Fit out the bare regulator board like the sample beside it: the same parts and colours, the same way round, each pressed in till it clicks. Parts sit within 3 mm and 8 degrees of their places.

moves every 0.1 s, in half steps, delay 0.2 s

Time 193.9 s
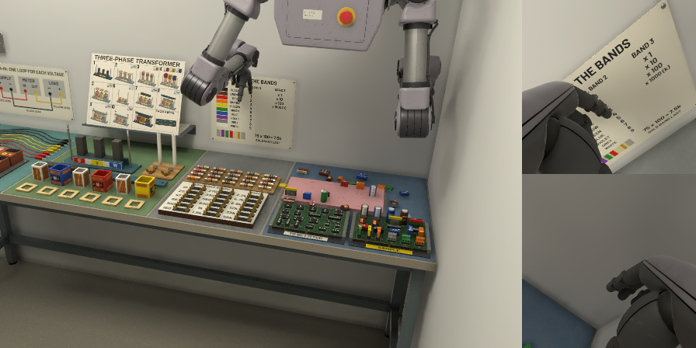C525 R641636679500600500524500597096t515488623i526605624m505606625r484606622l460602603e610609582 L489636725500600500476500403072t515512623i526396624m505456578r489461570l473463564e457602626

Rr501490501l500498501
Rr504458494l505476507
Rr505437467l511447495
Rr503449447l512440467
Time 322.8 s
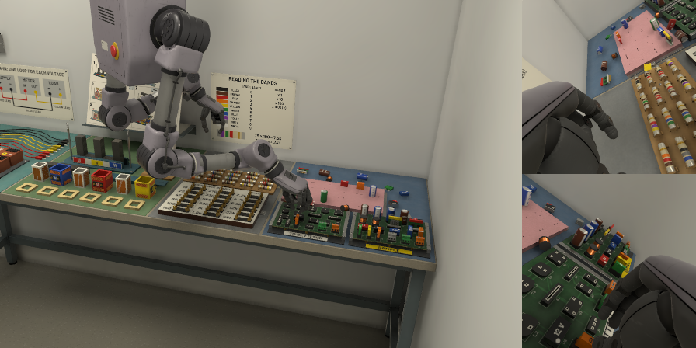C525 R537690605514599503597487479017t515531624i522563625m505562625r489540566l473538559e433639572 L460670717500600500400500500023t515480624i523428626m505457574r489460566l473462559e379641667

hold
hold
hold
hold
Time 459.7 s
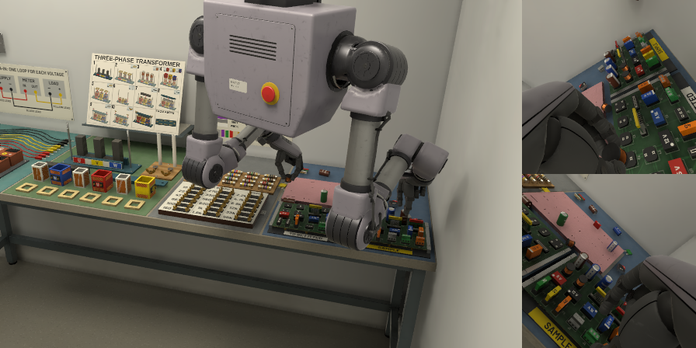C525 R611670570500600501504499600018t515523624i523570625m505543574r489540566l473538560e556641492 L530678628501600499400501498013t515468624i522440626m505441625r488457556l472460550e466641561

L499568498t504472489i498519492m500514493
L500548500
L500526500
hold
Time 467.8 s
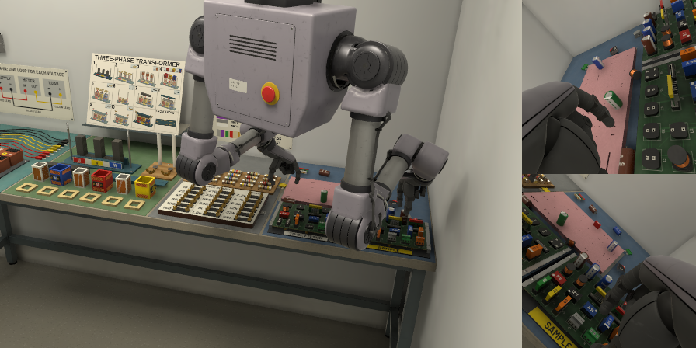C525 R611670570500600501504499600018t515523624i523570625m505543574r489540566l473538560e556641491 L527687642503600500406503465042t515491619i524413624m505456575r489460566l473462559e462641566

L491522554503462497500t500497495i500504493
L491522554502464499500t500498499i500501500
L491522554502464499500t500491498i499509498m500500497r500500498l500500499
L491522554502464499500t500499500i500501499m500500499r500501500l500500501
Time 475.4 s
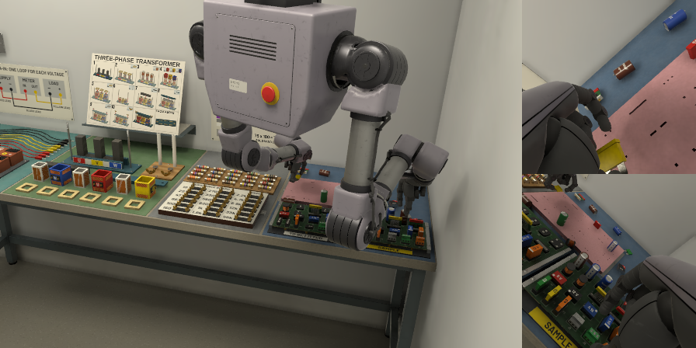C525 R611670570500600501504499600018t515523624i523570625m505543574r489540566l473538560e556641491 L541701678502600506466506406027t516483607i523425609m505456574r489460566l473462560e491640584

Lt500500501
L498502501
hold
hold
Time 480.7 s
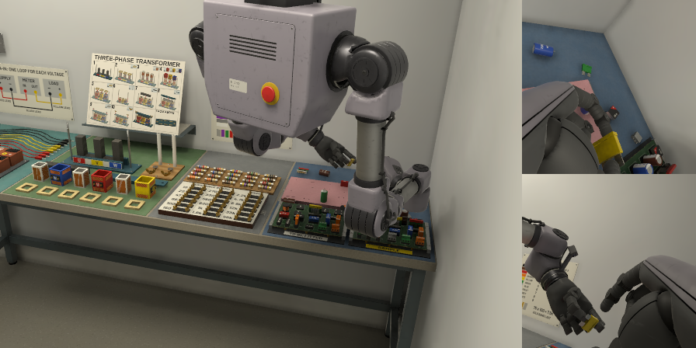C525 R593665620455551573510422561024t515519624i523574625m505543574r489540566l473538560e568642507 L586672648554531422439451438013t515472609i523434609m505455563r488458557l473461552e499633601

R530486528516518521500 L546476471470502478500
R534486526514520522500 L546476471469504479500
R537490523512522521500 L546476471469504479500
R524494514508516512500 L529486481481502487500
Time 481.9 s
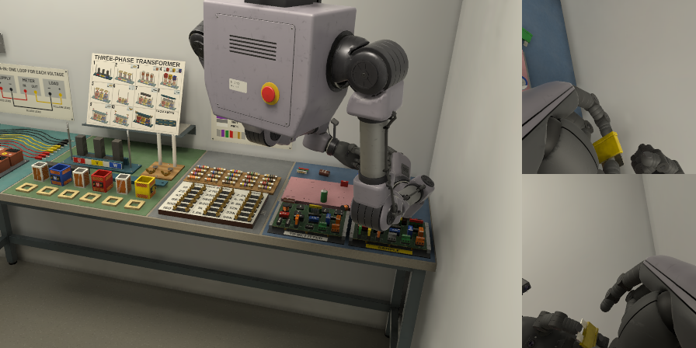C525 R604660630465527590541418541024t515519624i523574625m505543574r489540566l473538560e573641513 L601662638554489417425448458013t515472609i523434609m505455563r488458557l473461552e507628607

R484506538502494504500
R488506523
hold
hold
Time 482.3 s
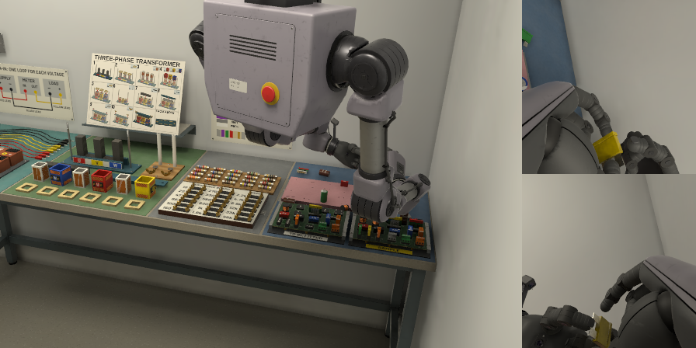C525 R601661637460525588541419542024t515519624i523574625m505543574r489540566l473538560e574640520 L601662638554489417425448458013t515472609i523434609m505455563r488458557l473461552e507628607

R502500499t500501500
Rt500505500i499496500
hold
Ri499496500
Rt500503500i499496500
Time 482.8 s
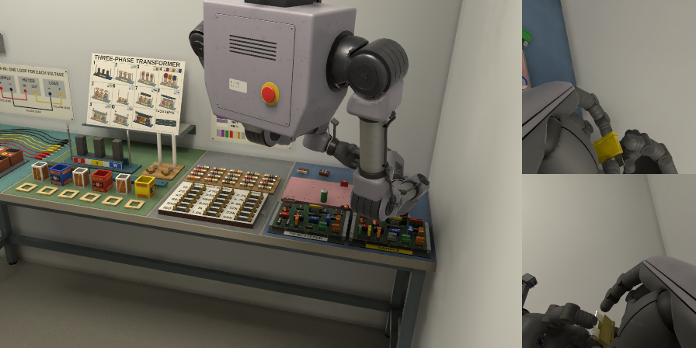C525 R600661638460525588541419542022t515521624i523573625m505543574r489540566l473538560e574640522 L601662638554489417425448458013t515472609i523434609m505455563r488458557l473461552e507628607

Ri500496500
Rt500503500i500496500
Rt500503500i500496500
Rt500503500i500501500
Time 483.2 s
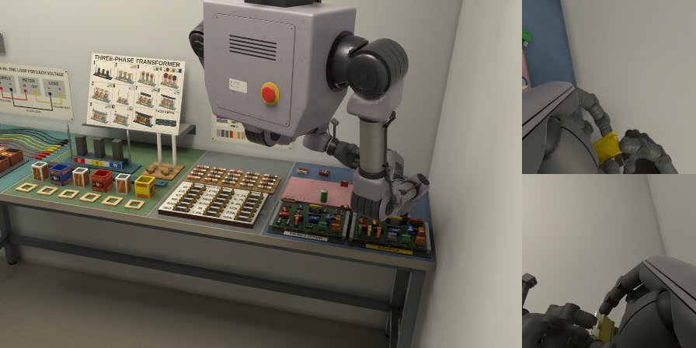C525 R600661638460525588541419542015t515525624i522567625m505543574r489540566l473538560e574640522 L601662638554489417425448458013t515472609i523434609m505455563r488458557l473461552e507628607

Rt500501500i500497499
Rt501506499i500492498m500500498r500500499l500500498
Rt501510497i499487496m500500497r500500497
Rt501511497m500500497l500500497
Rt501512497i499488496m500500497r500500497
Rm500500497r500500497l500500498
Rm500500497l500500498
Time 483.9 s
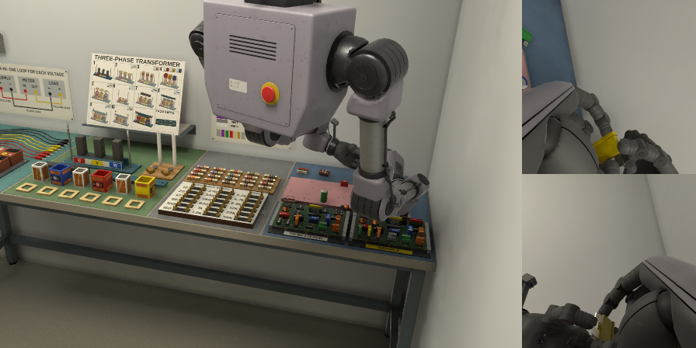C525 R600661638460525588541419542012t515528624i522565625m505543572r489540563l473538558e574640522 L601662638554489417425448458013t515472609i523434609m505455563r488458557l473461552e507628607

Rm500500497r500500497l500500498
hold
Rm500500497r500501497l500501498
hold
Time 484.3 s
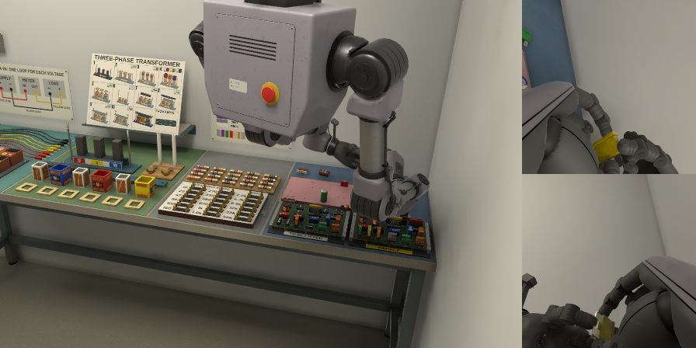C525 R600661638460525588541419542011t514528624i522565625m505543568r489540560l473538555e574640522 L601662638554489417425448458013t515472609i523434609m505455563r488458557l473461552e507628607

R503502501t502512497m500500497r500501498l500501498
hold
hold
R500500500m500501499r500501499l500501499
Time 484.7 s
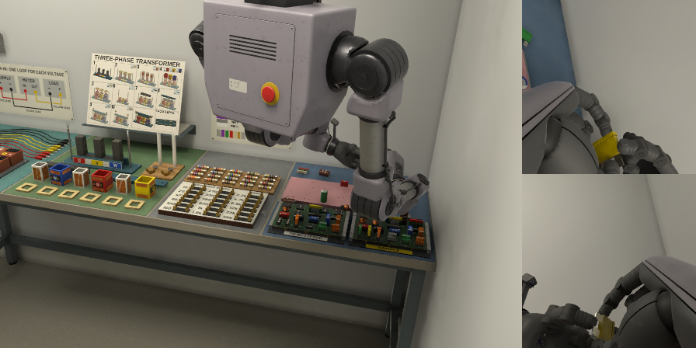C525 R600661638460525588541419542011t514528624i522565625m505543565r488541557l473539553e574640522 L601662638554489417425448458013t515472608i523434609m505455563r488458557l473461552e507628607

hold
Lt501496499i500504499m500500501l500499500
Lt501502500i500499500m500501504r500501503l500500503
Lt501508501i501493500m500502508r500502506l500501506
Lt501510499i501491500m500501509r500503507l500502507
Lt501510500i501491500r500501506
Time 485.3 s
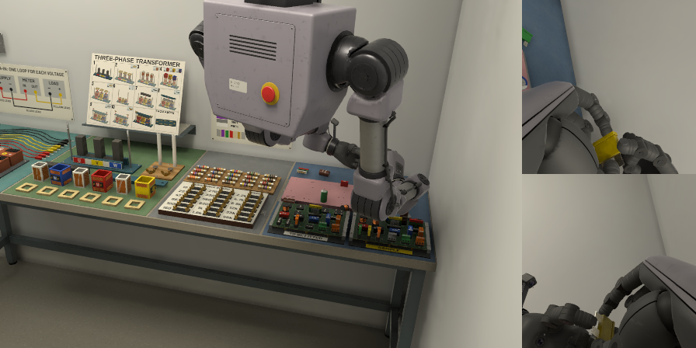C525 R601661638460525588541419542012t515528624i522565625m505544563r488543556l472540551e574639522 L601662638554489417425448458013t515472608i523433609m505456566r488459558l473461553e508628607

Li500496500
Lt500502500r500499502
Lm500500501
L496502506
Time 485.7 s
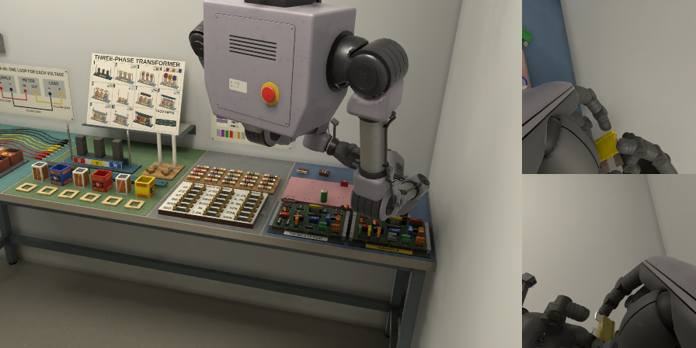C525 R601662638460525588541419542012t514528624i522565625m505544563r488543556l472540551e574639522 L601662638554489417425448458028t516483608i524424609m505457574r489460566l473462559e507628607

L488504518500498500500
L480508529500494500500
L473514532501484502500
L472516526503482503500
L484510509503490501500
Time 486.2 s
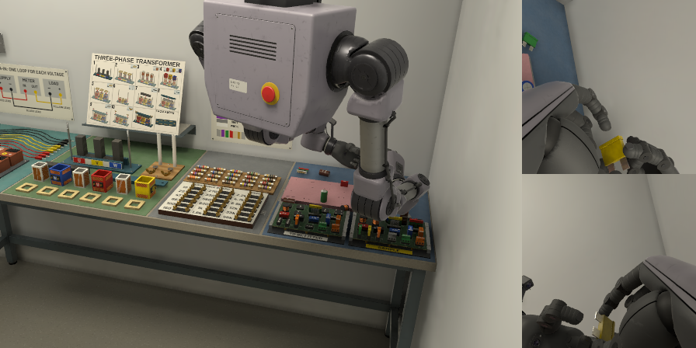C525 R601661638460525588541419542012t514528624i522565625m505544563r488543556l472540551e574639522 L599663641556489418426448457028t516483608i524424609m505457574r489460566l473462559e506627609

Rt504512497i499488497m500501500 L497502503500496500500
hold
hold
hold
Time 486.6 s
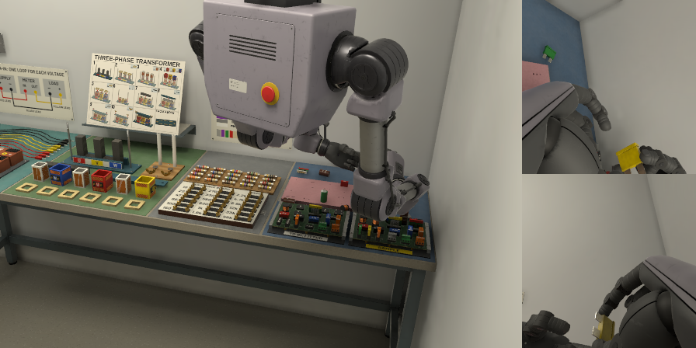C525 R601661638460525588541419542012t514528624i522565625m505544563r488543556l472540551e574639522 L595665645563491423431448450028t516483608i524424609m505457574r489460566l473462559e502630607

hold
Lt499501503i500498505m500500503
Lt499507511i501489513m500496520
Lt499518515i502478515m500479540
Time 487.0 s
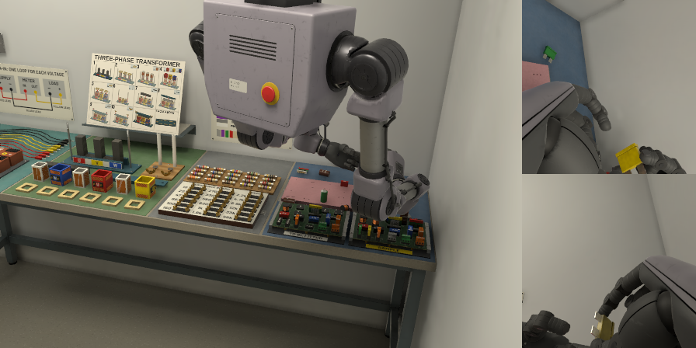C525 R601661638460525588541419542012t515528624i522565625m505545563r488543556l472540551e574639522 L595665645563491423431448450028t516483608i524424610m505457575r489460566l473462559e502630607

Lt500525511i502475509m500447545
Lt500521504i501486503m500447529
Li501495499m500460509
Li500498500m500482500
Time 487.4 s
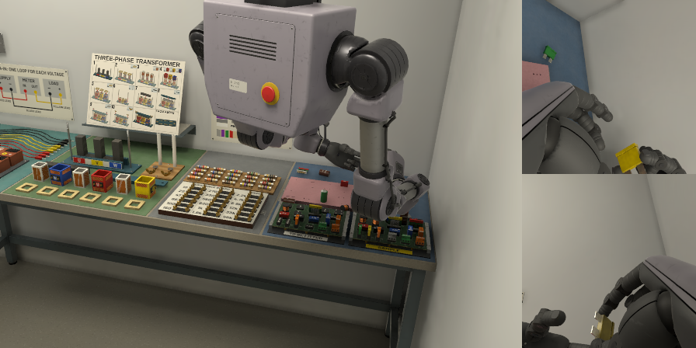C525 R601661638460525588541419542012t515528624i522565625m505545563r488543556l472540551e574639522 L595665645563491423431448450067t515500624i525401625m505436616r489460566l473462559e502630607

hold
Rt501512497
R500500500501500502500 L499498498502500499500t500499500i500502501m500501500
R497494493501496513500 L497492493508496490500t500496501i499507501m500505500
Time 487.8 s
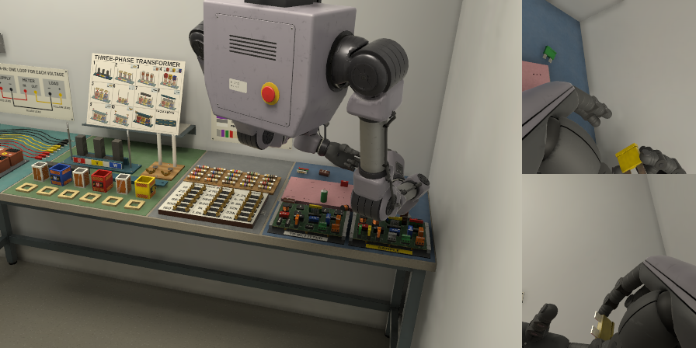C525 R601661638460525588541419542012t515528624i522565625m505545563r488543556l472540551e574639522 L595665645563491423431448450096t515512623i526395625m505395625r489460566l473462559e502630607

R494486483500492524500 L491486484516492477500t500493501i499510501m500509500
R492484477500490530500 L488484479523490472500t500491501i499510500m500510500
R493484479500490530500 L488482479524490470500t500490501i499510500m500511500
R494482481500490530500 L490480483522490470500t500489500i499510500m500511500
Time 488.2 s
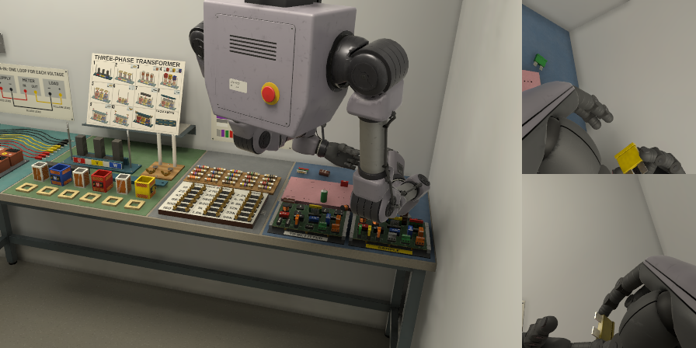C525 R600659635454520587549424543012t514528624i522565625m505545563r488543556l472540551e574640520 L594663643565491424428460443089t515506624i525404626m505401625r489460566l473462559e499632603

R493482479501490532500 L490482483522490470500t500489500i499511500m500511500
R491484480501492532500 L488484479522492470500t500490500i499511500m500511500
R491484480501490532500 L489482481522490470500t500490500i499511500m500511500
R491484480500490530500 L489482481522490470500t500490500i499510500m500511500
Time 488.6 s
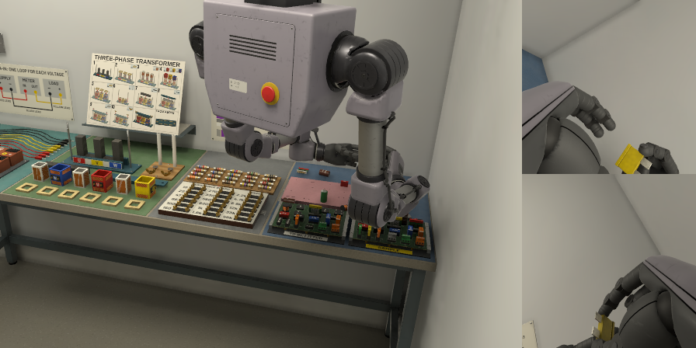C525 R598655631445507583562437547012t514528624i522565625m505545563r488543556l472540551e572641516 L592659639568489427426487434062t515493625i524417626m505415625r489460566l473462559e493636597

R493484479501490532500 L489482481524490470500t500490500i499510500m500511500
R491484480501490532500 L489484481523490472500t500490500m500511500
R491484480501490532500 L489482481524490470500t500490500i499506500m500506500
R491486480500492530500 L489482481522492470500t500497500i500502500
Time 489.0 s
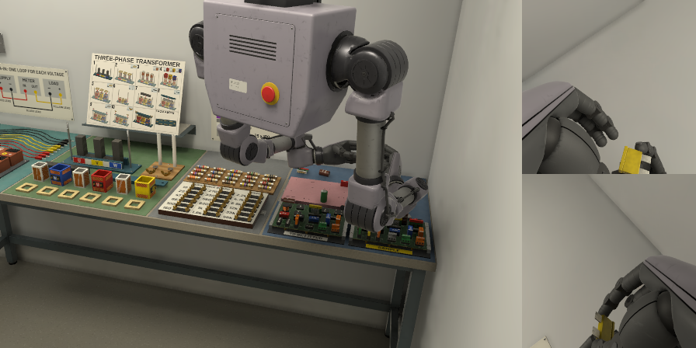C525 R596651626439492579572453551012t514528624i522565625m505545563r488543556l472540551e569642512 L590655635570486430432515428037t515481625i523430626m505429626r489460566l473462559e490638594

R491484480502492530500 L490482483522492470500t500496499i500505499m500503499r500500499
R491484480502490530500 L489484481523492472500t500499500i500502500m500502500r500500501
R491484480500490530500 L489484481523490472500t500499500i500501500m500501500r500500501
R491484480501490532500 L491482480524490470500t500495499i500502499m500502499r500500499
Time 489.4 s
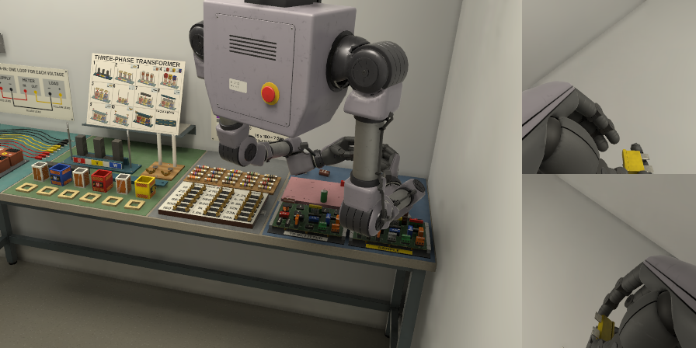C525 R593647622437477574577469556012t514528624i522565625m505545563r488543556l472540551e566642508 L587651631572482432443540429024t515474624i522435625m505435625r489460566l473462559e489638593

R489484481501490532500 L491482480524490470500t500498500i500500499m500501500r500500499
R489484481501490532500 L492482482524492470500t500498500i500501500m500501500
R489484481500490530500t504512497 L489482481522492470500t501495499i500502500m500502500r500500499l500500499
R488484479500490530500 L489482481524492470500t500499500i500499501m500499500r500500501l500500501
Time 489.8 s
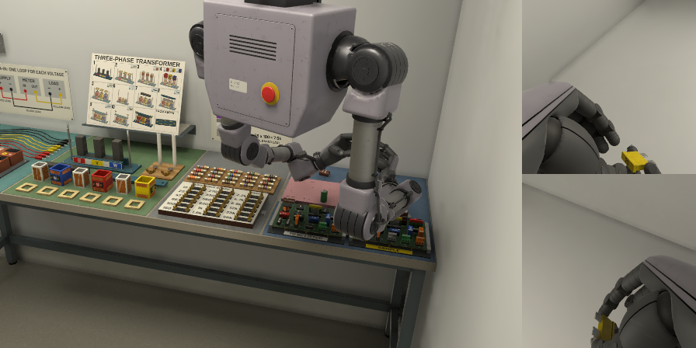C525 R591643617439462569578488562012t514528624i522565625m505545563r488543556l472540551e562642504 L585647627572478435460563434020t515471624i522437625m505436625r489460565l473462559e491638594

R488484479500490530500 L489484481523490472500t500501500
R489484481501490532500 L492482482523490472500r500500501l500500501
R489484481503490531500 L491482480523492472500
R489484481502492530500 L492482482522492470500
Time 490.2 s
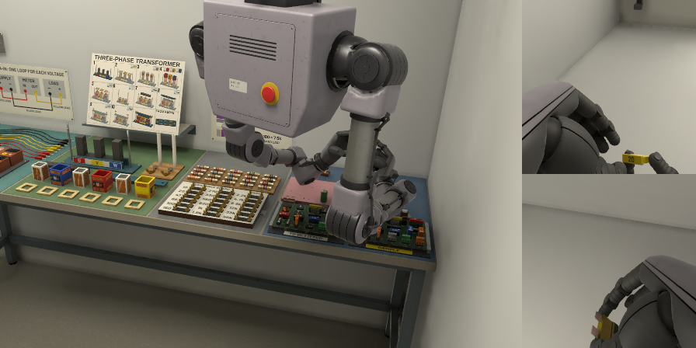C525 R589640613444449565574503567012t516528624i522565626m505545563r488543556l472540551e557642500 L583643623572474436478579443019t515469624i522436625m505436625r489460566l473463560e494636596

R488484479500492530500 L490484483522492470500
R488484479500490530500 L489482481524492470500
R489484481502490530500 L492482482523492472500
R492488488500494520500t501512497 L495488489514494483500
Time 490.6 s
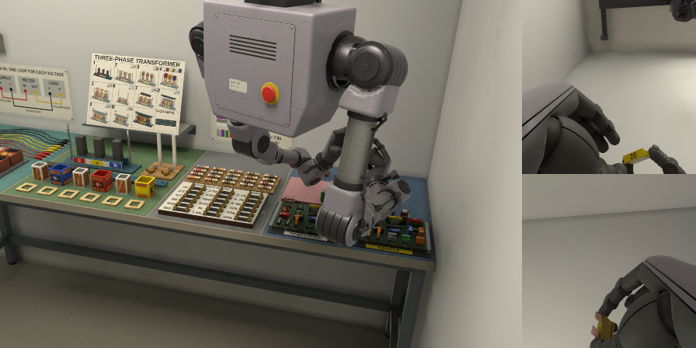C525 R587635608455435561566521572012t516527624i522565626m505545563r488543556l472540551e551641495 L581639619570468436502591458021t515471624i522436626m505435625r489460566l473463560e498634599

L498496496506498493500
hold
hold
hold
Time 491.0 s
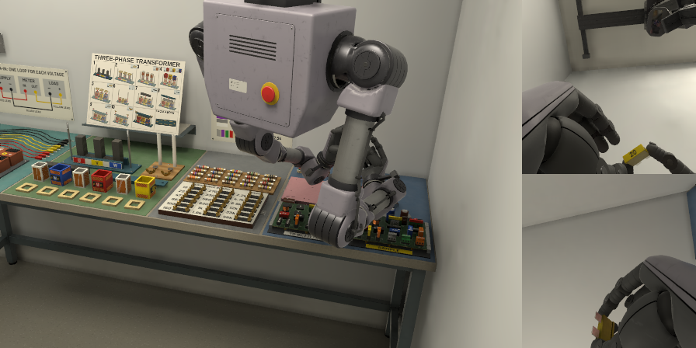C525 R586633606460430559560528575012t515528624i522565626m505545563r488543556l472540551e547640493 L580637617568466435514593466021t515471624i522436626m505435625r489460566l473463560e501633600

hold
hold
L499502498
hold
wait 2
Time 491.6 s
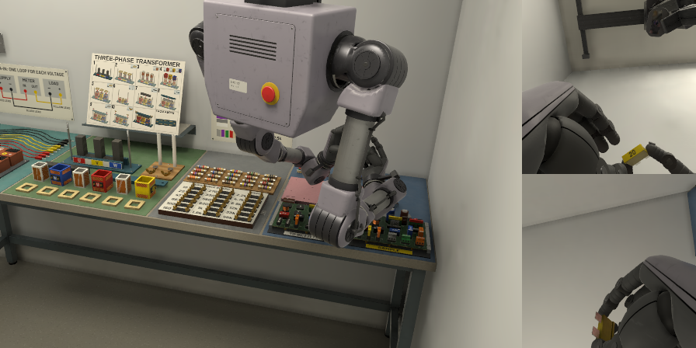C525 R586633606460430559560528575012t514528624i522565626m505545563r488543556l472540551e547640493 L580637616568466435514593466021t515471624i522436626m505435625r489460566l473463560e501633601

L505488482499500498500
L510476465498502496500
L514478463
L514486478499500498500
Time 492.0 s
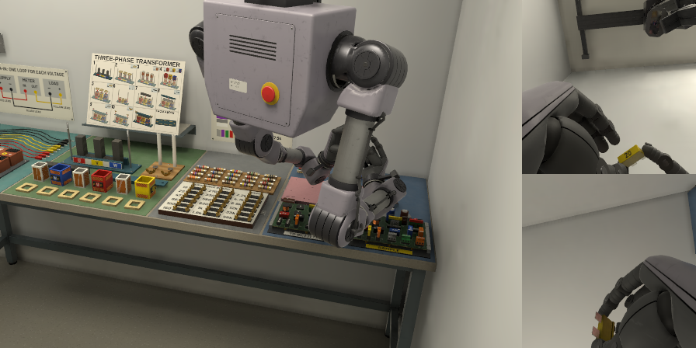C525 R586633606460430559560528575012t514528624i522565626m505545563r488543556l472540551e547640493 L580635614568466435515593466021t515471624i522436626m505435625r489460566l473463560e501634599

L509492491
hold
hold
Lt500499500i500503499m500501500
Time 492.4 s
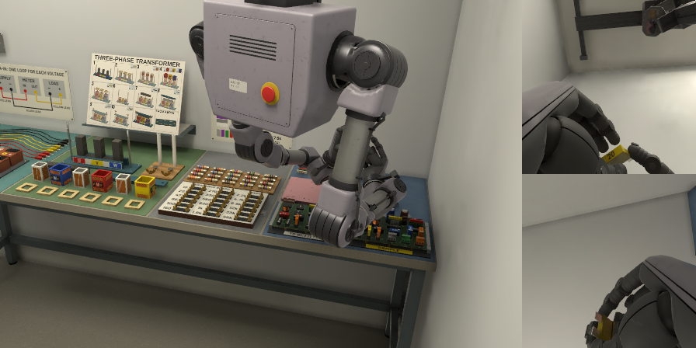C525 R586633606460430559560528575012t514528624i522565626m505545563r488543556l472540551e547640493 L583632610567464435516593465021t515471624i522436626m505435625r489460566l473463560e501635593

Lt500495500i499506499m500505500
Li499505500
Lt500496500i500504500m500505500
Lt500496500i500504500m500505500
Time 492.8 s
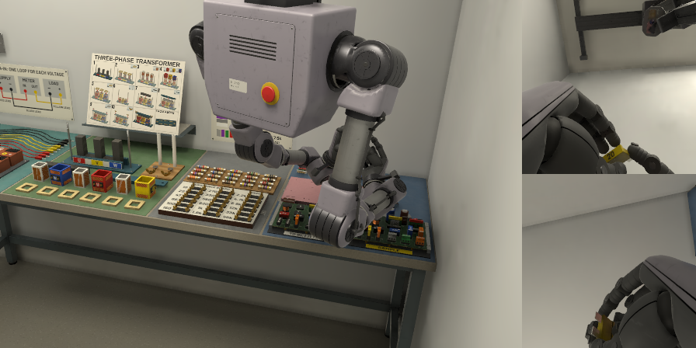C525 R586633606460430559560528575012t514528624i522565626m505545563r488543556l472540551e547640493 L583633610567464435516592465015t515469624i522440625m505438625r489460566l473463560e501635592

Li500505500m500505500
Lt500496500i500504500m500505500
Lt500501500i500505500m500505500
Lt501493498i500504499m500503499l500500499
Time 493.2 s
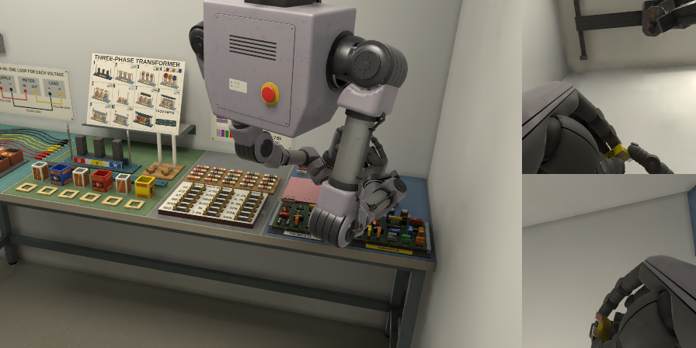C525 R586633606460430559560528575012t514528624i522565626m505545563r488543556l472540551e547640493 L583633610567464435516592465006t515465624i521444625m505444625r489460566l473463560e501635592

Lt503476490i499511495m500510494r500500497l500500498
Lt505461480i499517491m500516490l500500497
Lt506459476i498520489m500519488r500500497
Lt506460477i498521489m500519488r500500497l500500498
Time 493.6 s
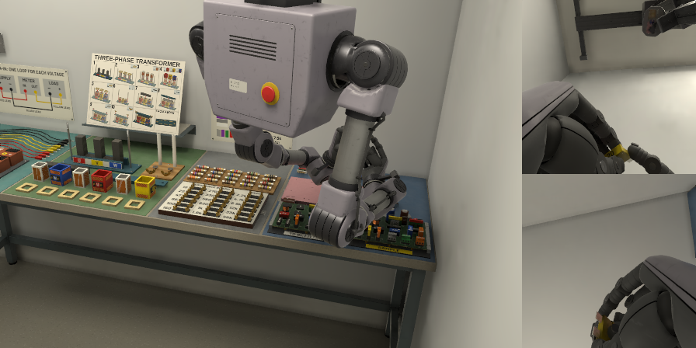C525 R586633606460430559560528575012t514528624i522565626m505545563r488543556l472540551e547640493 L583632610567464435516593465002t515463624i521446625m505446625r489460565l473462559e501635592

Lr500500497l500500498
Lr500500497l500500498
Lr500500497l500500498
hold
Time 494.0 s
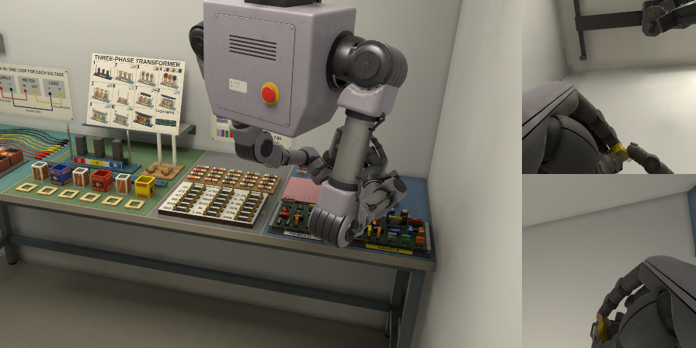C525 R586633606460430559561528575012t514528624i522565626m505545563r488543556l472540551e547640493 L583632609567464435516592465000t514462623i521446625m505446625r489460561l473462556e501635592

Rt503509498i499491497 Lr500499497l500499498
Rt501503499i500497499
Rt500499500i500501500
Lr500498499l500499498
Rt500499500
Rt500499500i500501500
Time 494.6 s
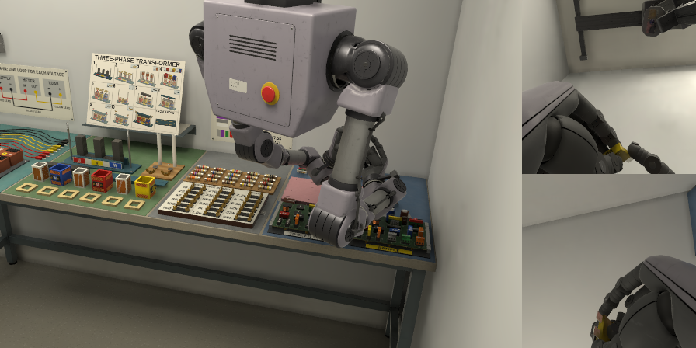C525 R586633606460430559560528575015t514526624i522567626m505545563r488543556l472540551e547640493 L583632609567464435516592465000t514462623i521446625m505446625r488458556l473461552e501635592

Rt500497500i500503500
Rt501494500i501507500m500499503r500499503l500499502
Rt501495500i501505500m500499506r500498506l500499504
Rr500497507l500499504
R501502497m500500506r500499506l500499505
R506510493m500500505r500500504l500499504
